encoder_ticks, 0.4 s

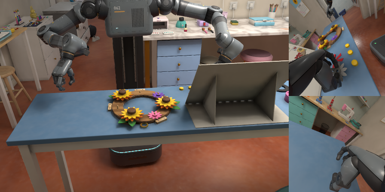R joints -3 65 -17 131 22 -83 79, 488 -354 84, 1 0 -100, 82 -57 1, 26, tips 17 17 107, 27 76 109, 6 43 75, -13 40 67. L joints 25 78 -34 95 113 -63 -67, 520 358 39, 0 0 -100, -26 97 0, 6, tips 16 -30 108, 25 -60 109, 6 -45 64, -14 -43 56. Torso joints 611. Base. Camera 1541 -133 603, -86 13 -49, 16 99 -2
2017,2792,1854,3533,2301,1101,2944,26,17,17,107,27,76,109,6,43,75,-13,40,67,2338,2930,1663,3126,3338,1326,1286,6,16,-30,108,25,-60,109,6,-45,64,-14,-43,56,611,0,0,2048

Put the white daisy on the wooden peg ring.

2017,2792,1854,3533,2302,1102,2944,26,17,17,107,26,76,109,6,43,75,-13,40,66,2403,2867,1616,3219,3224,1371,1471,0,18,-38,104,24,-53,105,6,-45,64,-13,-42,57,611,0,0,2048
